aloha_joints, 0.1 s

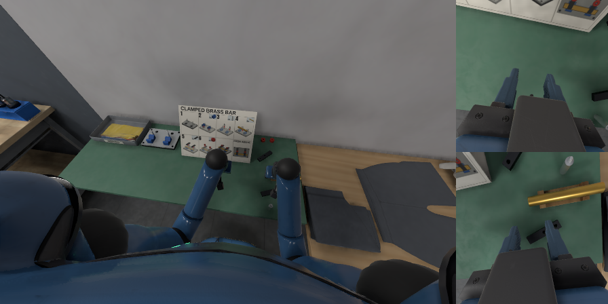R joints -13 0 129 -5 -108 10, 457 -147 969, 36 0 -93, 0 -100 0, 45. L joints -22 2 125 -8 -109 19, 457 93 964, 34 0 -94, 1 -100 0, 46. Torso joints 705. Base. Head 9 54. Camera 102 11 1621, 57 9 -81, 15 -99 0
[-0.390, 0.041, 2.190, -0.143, -1.906, 0.326, 0.49, -0.224, -0.007, 2.260, -0.082, -1.891, 0.180, 0.48, 0.705, 0.000, 0.000, 0.000, 0.150, 0.950]

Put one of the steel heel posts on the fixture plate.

[-0.388, 0.042, 2.189, -0.141, -1.905, 0.324, 0.49, -0.209, 0.015, 2.233, -0.078, -1.900, 0.170, 0.48, 0.705, 0.000, 0.000, 0.000, 0.150, 0.950]
